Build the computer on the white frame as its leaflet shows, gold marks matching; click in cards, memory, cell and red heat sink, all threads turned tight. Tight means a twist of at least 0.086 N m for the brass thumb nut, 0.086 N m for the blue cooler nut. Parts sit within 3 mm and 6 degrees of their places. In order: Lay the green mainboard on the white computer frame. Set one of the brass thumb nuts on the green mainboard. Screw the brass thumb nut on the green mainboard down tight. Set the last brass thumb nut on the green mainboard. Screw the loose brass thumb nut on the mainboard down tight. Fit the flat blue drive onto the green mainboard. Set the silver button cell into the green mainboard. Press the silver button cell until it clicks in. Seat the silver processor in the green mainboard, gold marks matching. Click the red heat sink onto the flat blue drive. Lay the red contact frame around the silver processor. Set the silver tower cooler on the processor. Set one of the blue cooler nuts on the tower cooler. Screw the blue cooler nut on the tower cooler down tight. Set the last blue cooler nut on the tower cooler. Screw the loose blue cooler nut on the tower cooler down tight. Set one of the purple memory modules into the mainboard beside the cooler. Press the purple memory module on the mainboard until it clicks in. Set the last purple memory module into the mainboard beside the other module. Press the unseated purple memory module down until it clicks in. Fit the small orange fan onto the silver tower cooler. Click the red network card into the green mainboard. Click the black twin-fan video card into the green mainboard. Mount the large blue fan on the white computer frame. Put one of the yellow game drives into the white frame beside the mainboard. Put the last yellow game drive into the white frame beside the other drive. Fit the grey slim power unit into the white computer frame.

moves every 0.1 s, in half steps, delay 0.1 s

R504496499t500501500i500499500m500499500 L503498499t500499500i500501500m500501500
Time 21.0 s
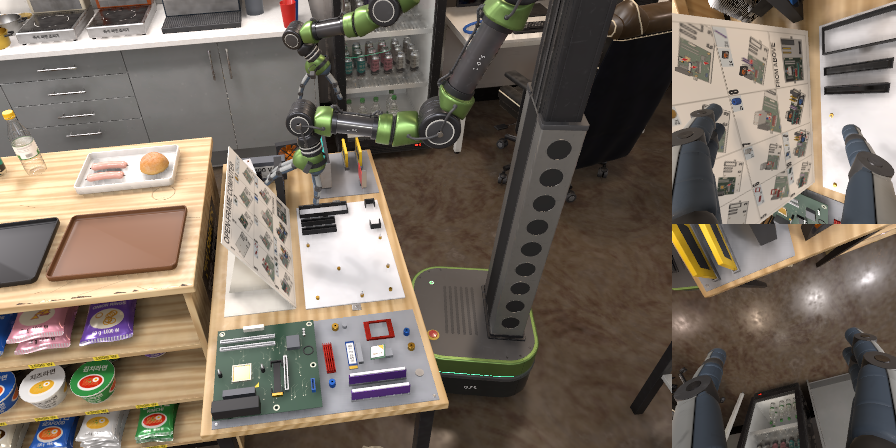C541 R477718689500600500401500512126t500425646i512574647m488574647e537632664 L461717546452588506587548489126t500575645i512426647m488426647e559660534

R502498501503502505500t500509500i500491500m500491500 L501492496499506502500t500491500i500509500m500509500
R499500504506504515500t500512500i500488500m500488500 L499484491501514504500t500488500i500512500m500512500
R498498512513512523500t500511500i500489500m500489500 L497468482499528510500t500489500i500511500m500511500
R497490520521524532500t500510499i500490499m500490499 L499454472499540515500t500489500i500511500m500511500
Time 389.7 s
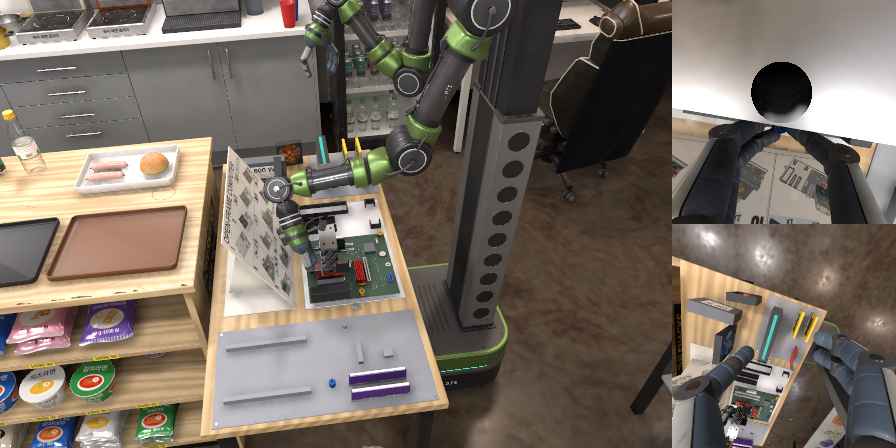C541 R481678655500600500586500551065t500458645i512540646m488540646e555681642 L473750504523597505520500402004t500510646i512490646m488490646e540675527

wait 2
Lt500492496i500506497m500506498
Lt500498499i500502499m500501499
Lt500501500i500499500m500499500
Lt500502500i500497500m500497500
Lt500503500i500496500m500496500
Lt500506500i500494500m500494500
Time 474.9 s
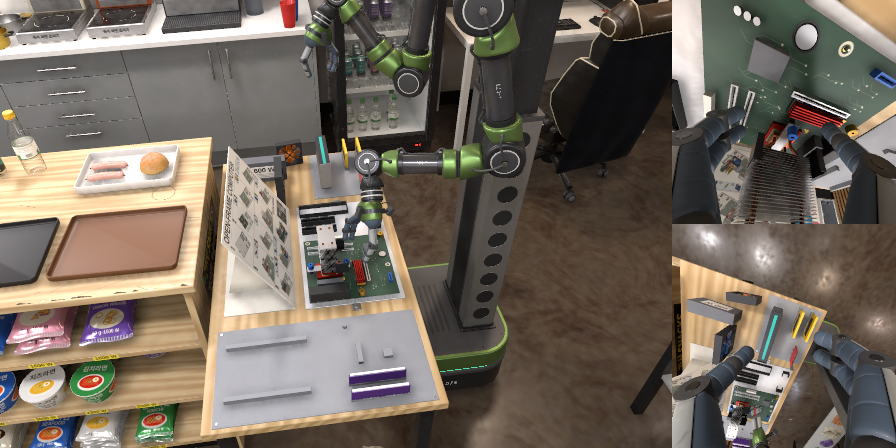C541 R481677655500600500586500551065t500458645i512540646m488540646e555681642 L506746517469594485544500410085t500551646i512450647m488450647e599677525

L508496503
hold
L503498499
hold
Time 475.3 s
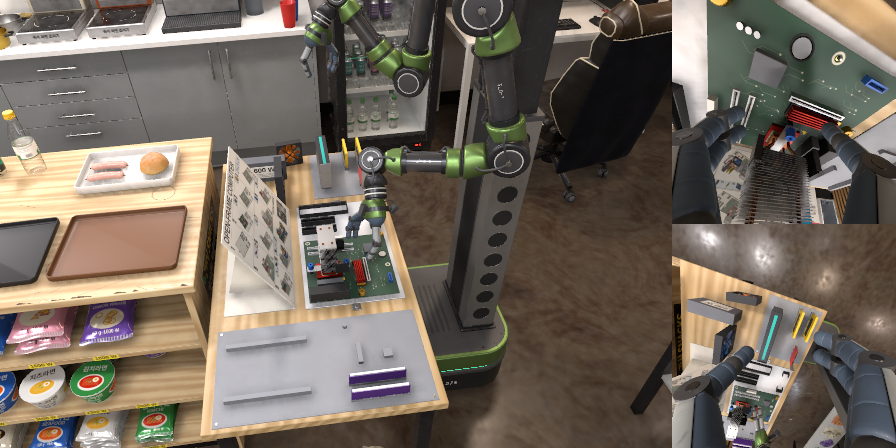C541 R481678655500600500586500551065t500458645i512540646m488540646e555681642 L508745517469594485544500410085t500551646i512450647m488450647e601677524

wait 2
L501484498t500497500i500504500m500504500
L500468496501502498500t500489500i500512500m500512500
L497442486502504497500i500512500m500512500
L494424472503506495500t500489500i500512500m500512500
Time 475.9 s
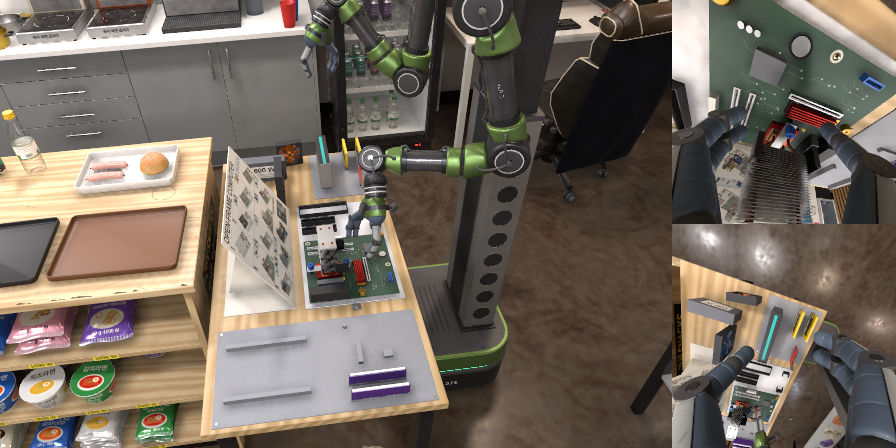C541 R481678655500600500586500551065t500458645i512540646m488540646e555681642 L508743517469594485544500410077t500548646i512454647m488454647e601677525

L488416448504508493500t500489500i500512500m500512500
L483416421504510490500t500488500i500512500m500512500
L479430397504510490500t500487500i500512500m500512500
L478446383503510492500t500487500i500512500m500512500
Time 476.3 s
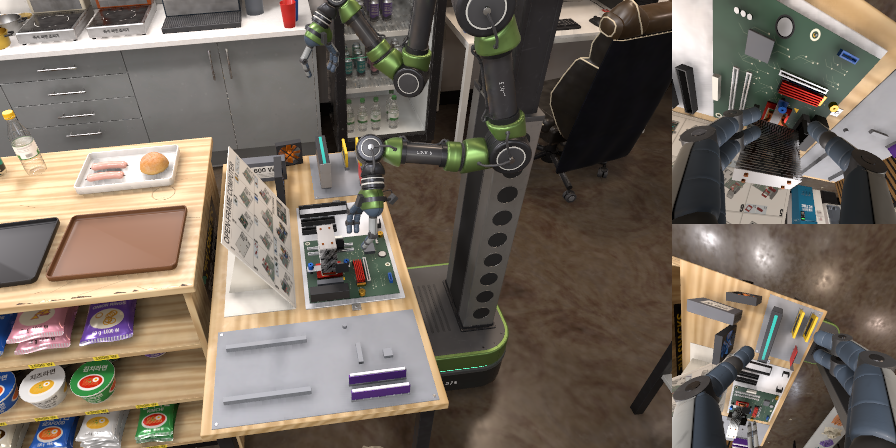C541 R481677655500600500586500551065t500458645i512540646m488540646e555681642 L506730510472595489540501408048t500533646i512469647m488469647e601677529

L482464374503508492500t500496499i500501500m500501500
L488478368503508492500t500489496i500509498m500509498
L494488365503510492500t500495500i500504500m500504500
L500494363501510491500i500505500m500505500
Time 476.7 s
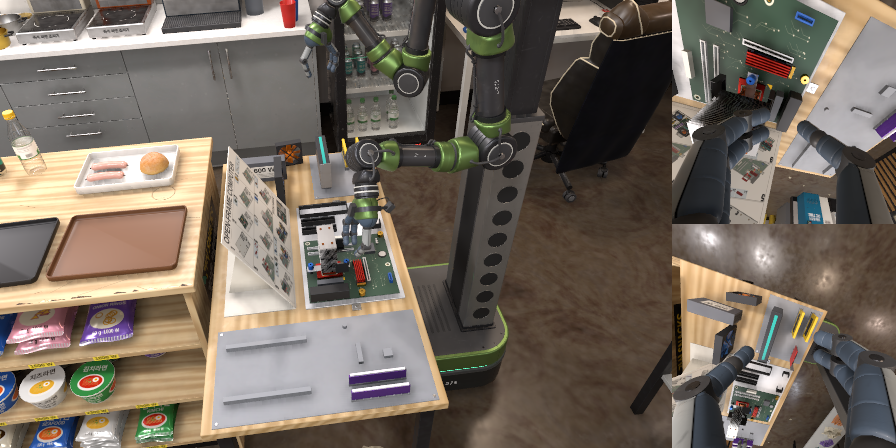C541 R481678655500600500586500551065t500458645i512540646m488540646e555681642 L503723490477597493535501406028t500522645i512477647m488477647e592679536

L506498365501510491500t500496499i500504499m500504499
L512498366504510490500t500482492i500516495m500516495
L519500366504510490500t500501500i500501500m500501500
L526500368504510490500
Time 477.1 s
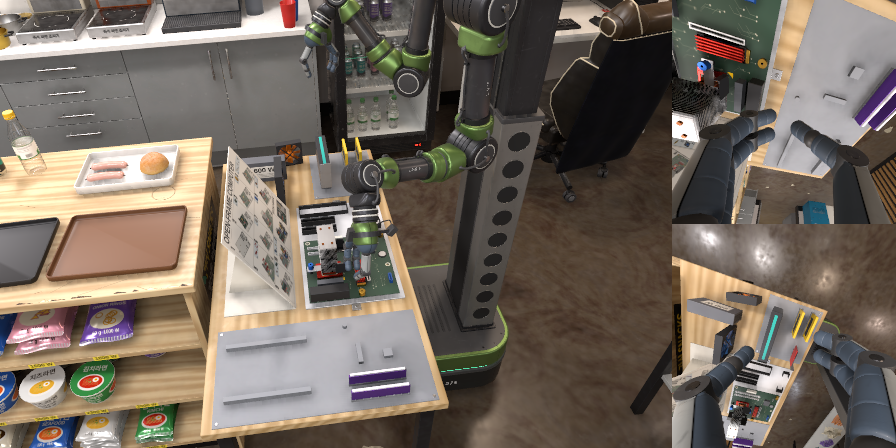C541 R481678655500600500586500551065t500458645i512540646m488540646e555681642 L504722467482598496529502404010t500513643i512486645m488486645e579681534

L533500370503510492500t500510504
L540502372503510492500
L547506374501510491500
L553512377502510489500
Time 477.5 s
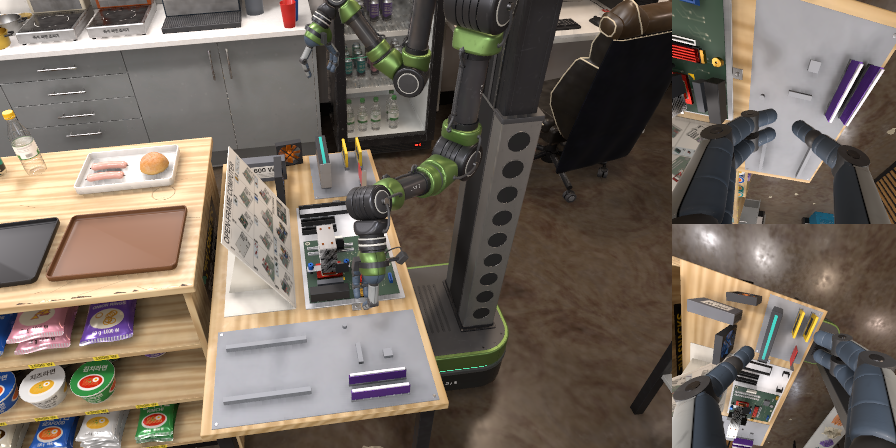C541 R481677655500600500586500551065t500458645i512540646m488540646e555681642 L509723445486599500523503403017t500518645i512484646m488484646e569681526

L557522382502508489500
L558534388504508490500
L558552399503510492500
L555568412503510492500
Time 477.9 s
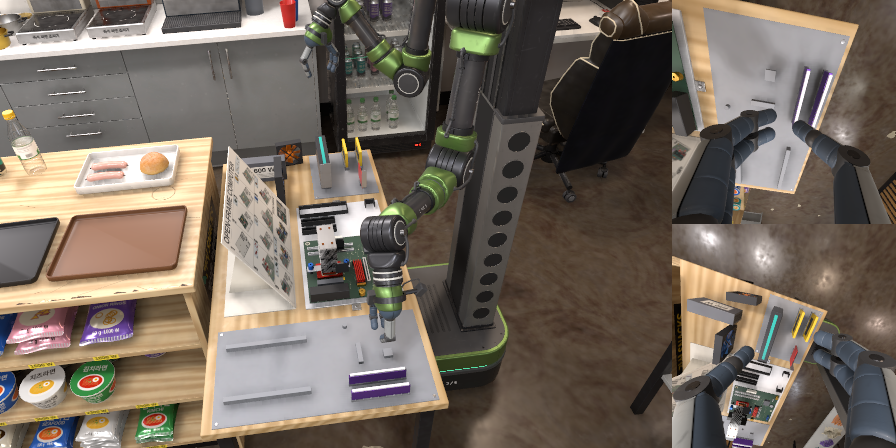C541 R481677655500600500586500551065t500458645i512540646m488540646e555681642 L518726425492600503518504402018t500518645i512483646m488483646e564679514

L546580434503508492500
L535582456501508494500
L519572477500506496500
L511558490500504496500
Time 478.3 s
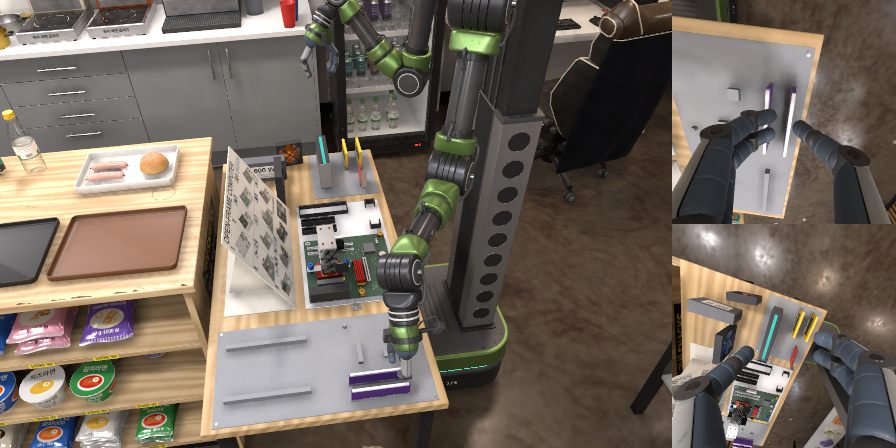C541 R481677655500600500586500551065t500458645i512540646m488540646e555681642 L526739412497600506513506401018t500518645i512483646m488483646e562677505

L505538496
L504524500499502497500
hold
hold
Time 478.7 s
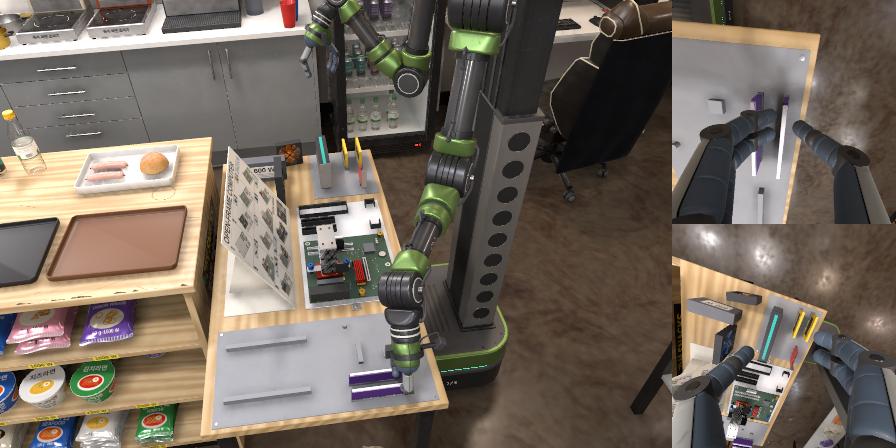C541 R481677655500600500586500551065t500458645i512540646m488540646e555681642 L527747411499600506511506401018t500518645i512483646m488483646e561676502

hold
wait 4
L501496503
hold
hold
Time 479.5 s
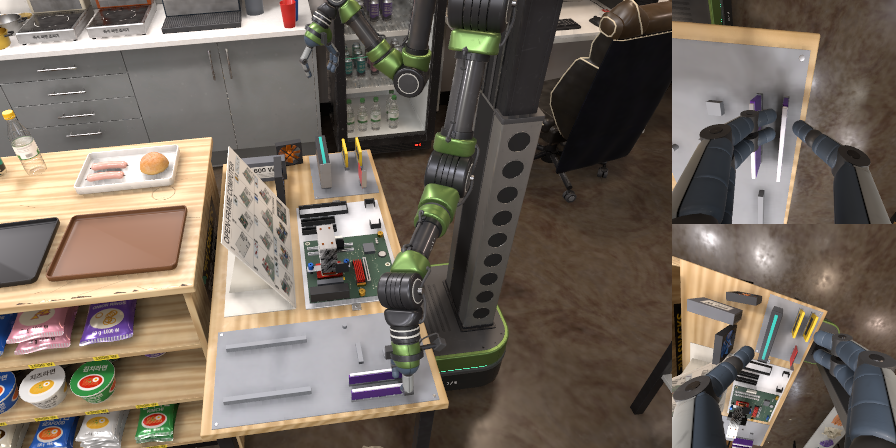C541 R481677655500600500586500551065t500458645i512540646m488540646e555681642 L527748411500600506511506401018t500518645i512483646m488483646e561676502

hold
L502506504
L502516504499498502500
L502524504
L503524502
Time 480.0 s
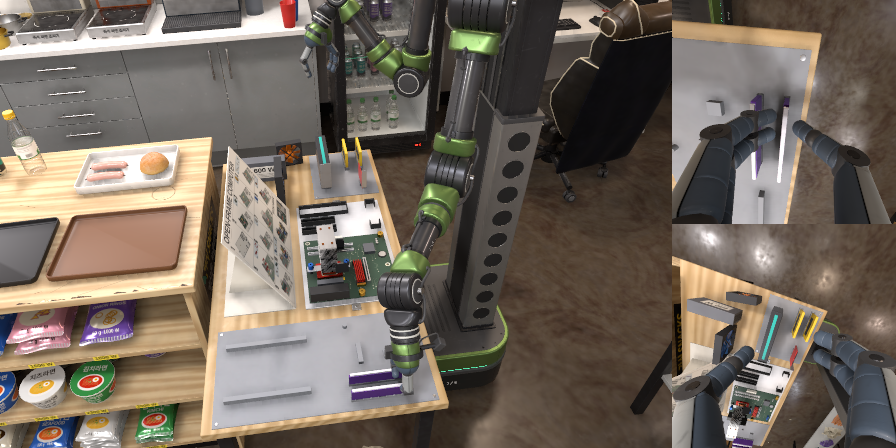C541 R481677655500600500586500551065t500458645i512540646m488540646e555681642 L527749411499600506511506401018t500518645i512483646m488483646e561676503

L502518501
L502514501
hold
hold
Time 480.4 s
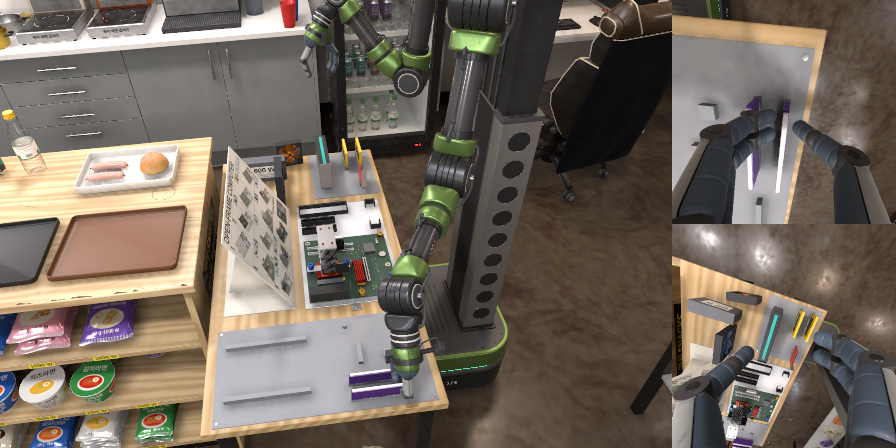C541 R481677655500600500586500551065t500458645i512540646m488540646e555681642 L527752411499600506512506401018t500518645i512483646m488483646e561676502

hold
hold
Lt500496500i500504500m500504500
hold
Lt500496500i500504500
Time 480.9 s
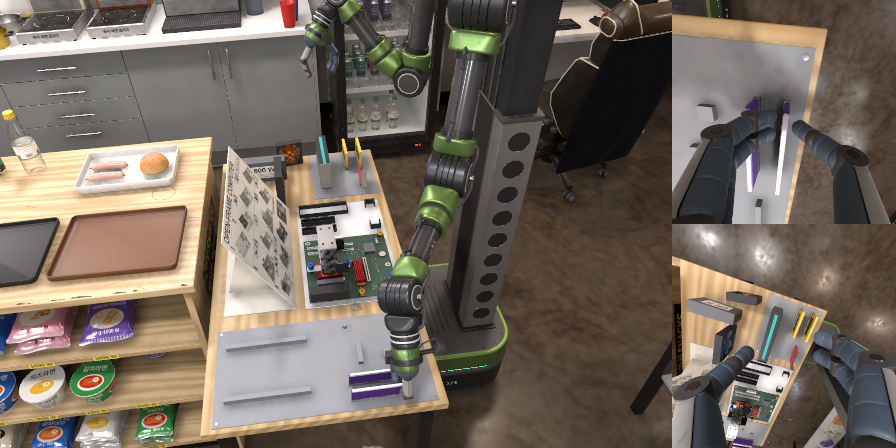C541 R481677655500600500586500551065t500458645i512540646m488540646e555681642 L527753411499600506512506401015t500516645i512485646m488485646e561676502

Lt500496500i500504500m500504500
Lt500496500i500504500m500504500
Lt500496500i500504500m500504500
Lt500496500i500504500m500504500
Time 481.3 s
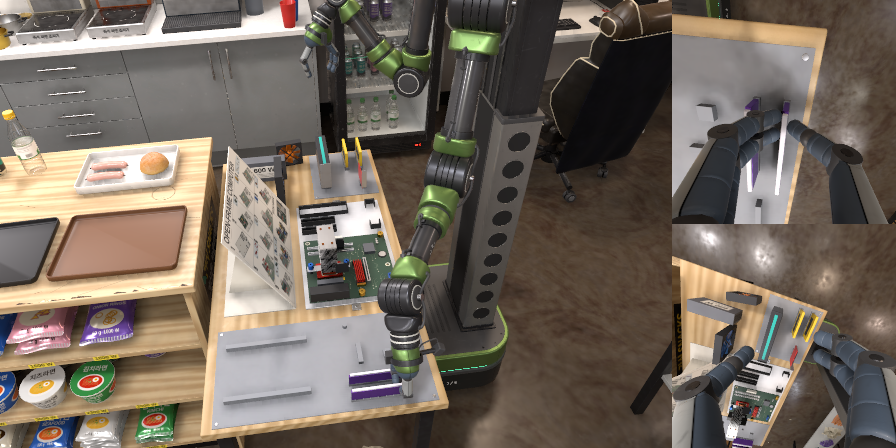C541 R481677655500600500586500551065t500458645i512540646m488540646e555681642 L527753411499600506512506401006t500512645i512489646m488489646e561676502

Lt500499500i500499500m500499500
Lt500494497i500504498m500504498
Lt500489494i500509496m500508496
Lt500485492i500513494m500512494
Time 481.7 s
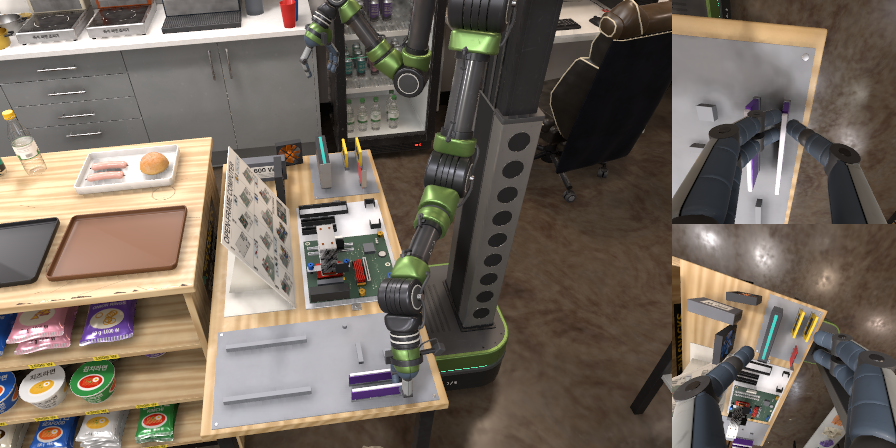C541 R481677655500600500586500551065t500458645i512540646m488540646e555681642 L527753411499600506512506401003t500510645i512490646m488490646e561676502

Li500512495m500512495
Lt500487494
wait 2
L502482501497500501500
L501464503496498502500
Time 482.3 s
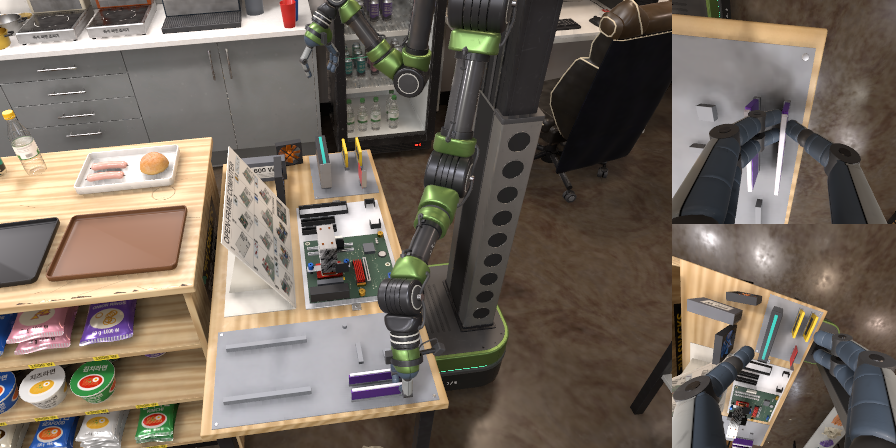C541 R481677655500600500586500551065t500458645i512540646m488540646e555681642 L527753411499600506512506401002t500509644i512491646m488491646e561676502

L500436504489494507500
L497414508483488513500
L493392512477486519500
L487378518475484522500
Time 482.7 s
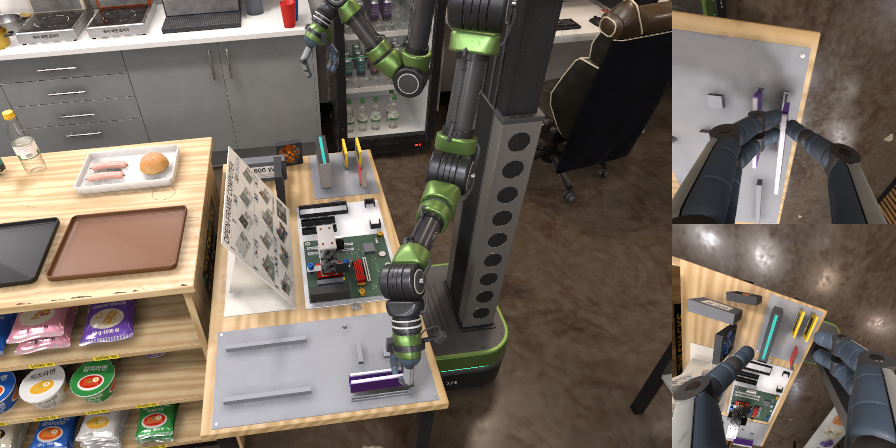C541 R481677655500600500586500551065t500458645i512540646m488540646e555681642 L527742411494600499516499401002t500509644i512491646m488491646e562678507

L475372525474486524500
L465374530475488525500
L455380538480492525500
L447386545482494524500
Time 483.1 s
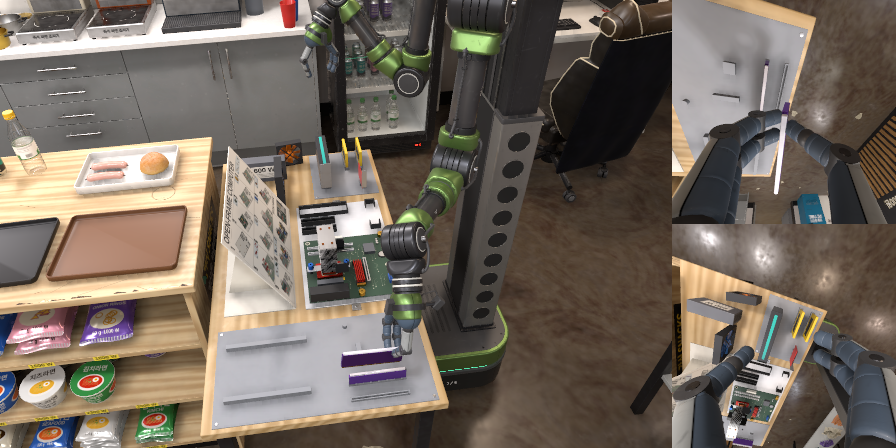C541 R481677655500600500586500551065t500458645i512540646m488540646e555681642 L522721415482597482524487404002t500509644i512491646m488491646e566680517

L440392552485498524500
L433402559488502523500
L427410568491506523500
L425420576494508522500
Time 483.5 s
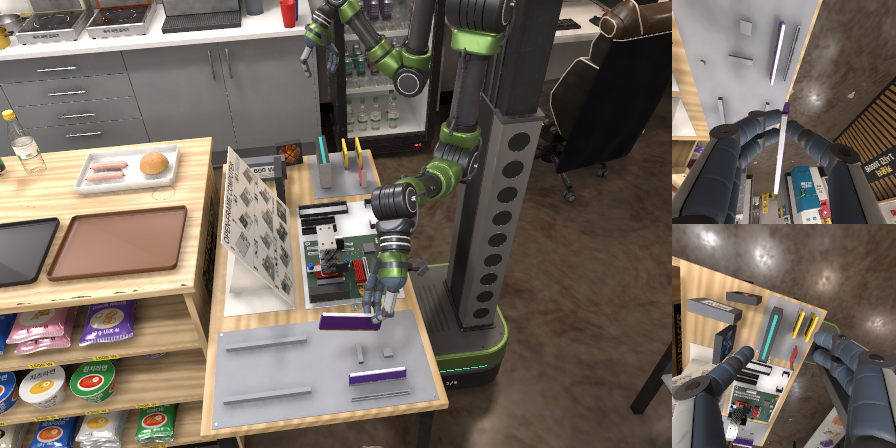C541 R481677655500600500586500551065t500458645i512540646m488540646e555681642 L511704423470592474527482405002t500509644i512491646m488491646e569681523

L425430583497508520500
L425440590500510519500
L427448598503510518500
L432456606506512518500
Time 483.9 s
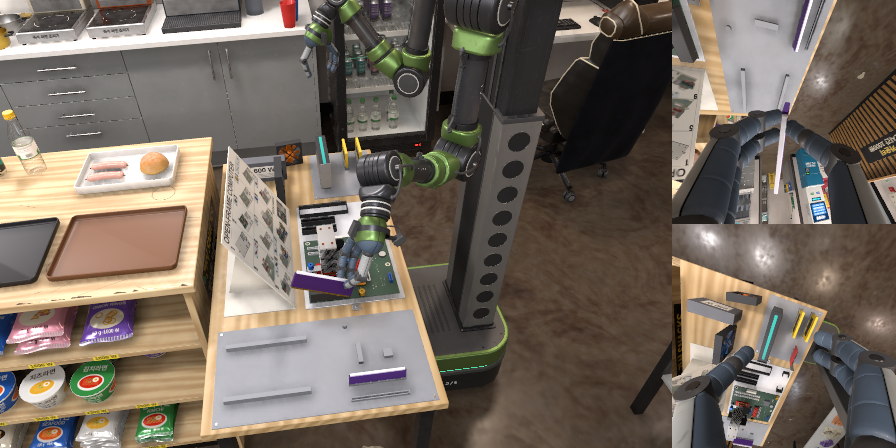C541 R481677655500600500586500551065t500458645i512540646m488540646e555681642 L497692437458587474525483405002t500509644i512491646m488491646e570681526

L439466613508512517500
L448476618509512515500
L458482625510512514500
L469490629513514510500
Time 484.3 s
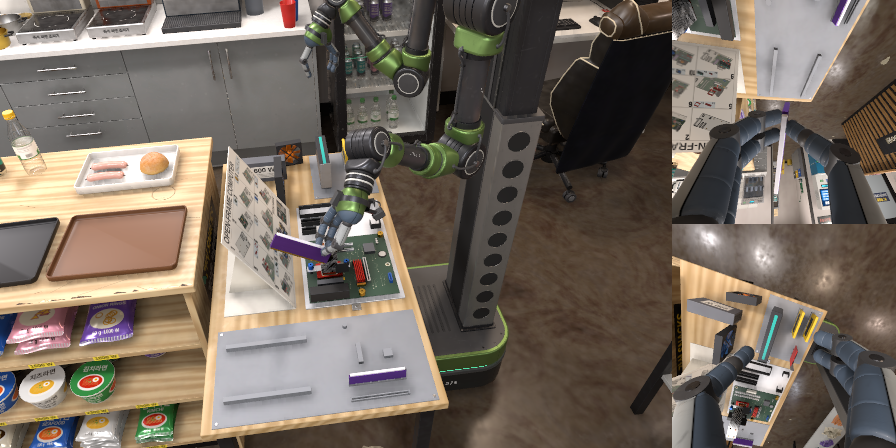C541 R481677655500600500586500551065t500458645i512540646m488540646e555681642 L486687456449584480520489403002t500509644i512491646m488491646e573681530

L483498630515514507500t500488495i500512495m500512495
L493506632516514505500
L506512631516514501500
L516520630517514499500
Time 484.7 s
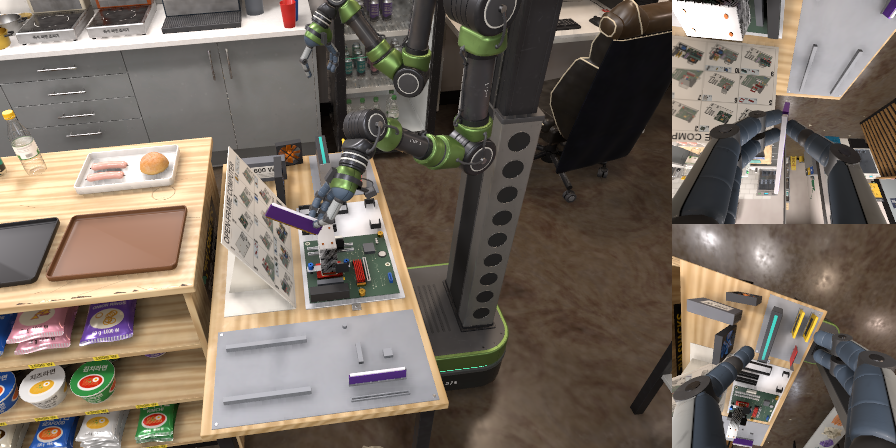C541 R481678655500600500586500551065t500458645i512540646m488540646e555681642 L483686478444583490513497401002t500509645i512491646m488491646e580681533

L525530626518514494500
L532540623515514491500
L539550616516514486500
L543562609513514482500
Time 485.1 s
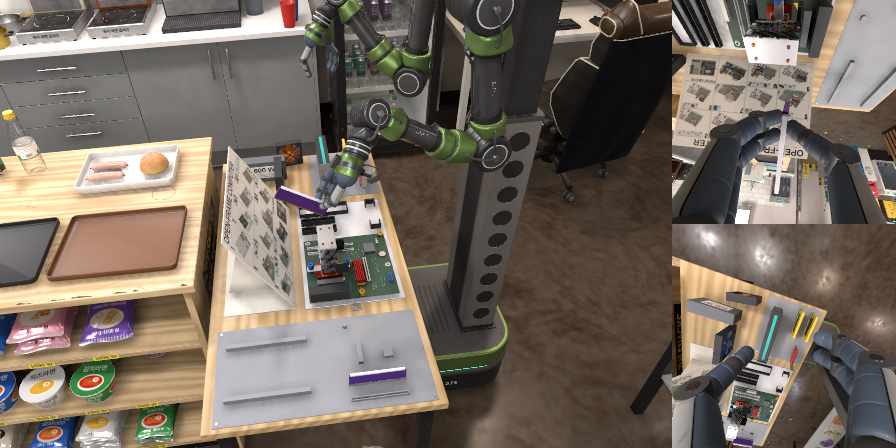C541 R481677655500600500586500551065t500458645i512540646m488540646e555681642 L486692500447585501506505400002t500509645i512491646m488491646e590680535

L544574600513512480500
L545584591510510476500
L540596579508508472500
L536606567506504468500
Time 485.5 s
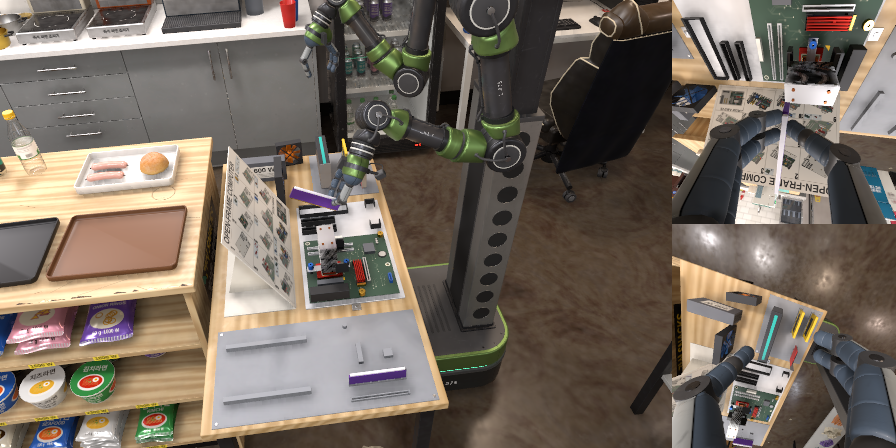C541 R481677655500600500586500551065t500458645i512540646m488540646e555681642 L493704517458590510500511401002t500509645i512491646m488491646e598678531

L530616554504498467500
L524622541501494465500
L515618528496490460500
L508608517494488456500
